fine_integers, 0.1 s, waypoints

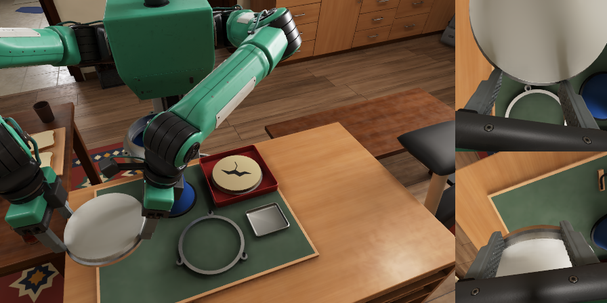R 700 -247 242, 1 9 -100, -100 7 0, 67. L 710 -85 237, -2 -39 -92, -100 6 0, 67. Base. Camera 1113 7 753, -72 14 -68, 23 97 -4
70020,-24719,24210,-21022,22448,881,6741,71024,-8516,23709,19318,-20626,3949,6739,0,0,0

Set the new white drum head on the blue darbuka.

69707,-24330,29674,-20965,22341,1093,6713,70683,-8657,29146,19298,-20582,3813,6719,12,-12,0
